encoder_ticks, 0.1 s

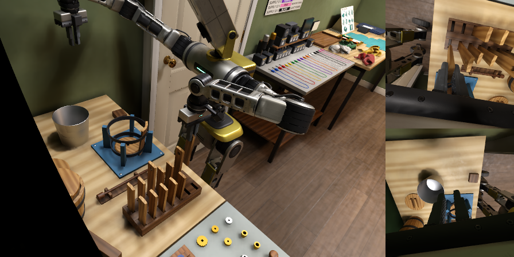R joints 128 49 -107 65 -73 111 -91, 482 -381 392, 0 0 -100, -96 -28 0, 16. L joints 129 56 -112 134 -68 84 -14, 302 190 248, 2 1 -100, 100 5 2, 9. Torso joints 466. Base. Camera 815 708 864, -55 -56 -62, -78 61 14
3501,2607,827,2791,1221,3307,1017,16,3518,2682,774,3577,1271,3002,1893,9,466,0,0,2048

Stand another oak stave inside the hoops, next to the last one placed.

3501,2607,827,2790,1222,3308,1017,16,3520,2549,821,3534,1320,2968,1950,0,466,0,0,2048
